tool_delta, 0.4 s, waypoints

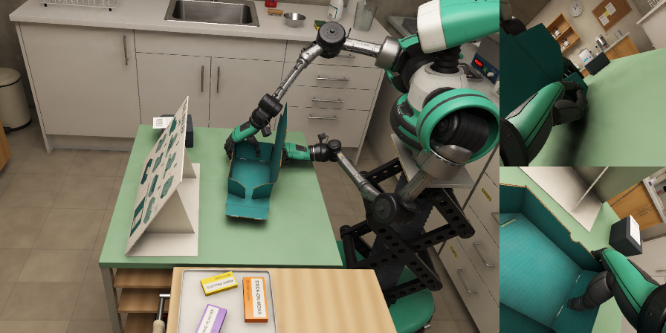R 57 848 1195, 18 98 13, -98 18 0, 79, tips 16 -1 124, 21 94 125, 4 93 126, -13 94 121, -27 92 108. L 170 891 1218, -62 78 2, 78 62 -2, 0, tips 33 -78 94, 29 -110 122, 5 -41 65, -10 -37 59, -22 -37 54. Base. Camera 1683, 5 60 80, 100 -9 0

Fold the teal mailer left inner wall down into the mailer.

R480497507493492501498t498502500i500499501m500501500r500500500l499503499 L497499501500500500500t500500500i500499499m501500500r500500500l500500500 B500500500
